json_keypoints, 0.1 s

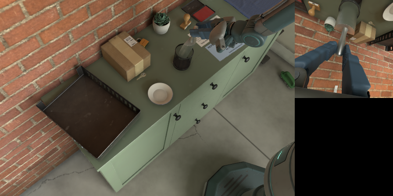R 688 -36 250, 80 15 -58, -19 98 0, 21. Camera 296 549 1022, 34 -30 -89, -66 -75 1
{"arm": {"points": [592.7, -54.3, 320.0, 692.1, -55.9, 249.9, 684.4, -15.9, 249.8]}}

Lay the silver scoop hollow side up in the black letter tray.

{"arm": {"points": [590.2, -54.3, 317.8, 688.2, -45.6, 248.4, 684.4, -25.9, 248.4]}}
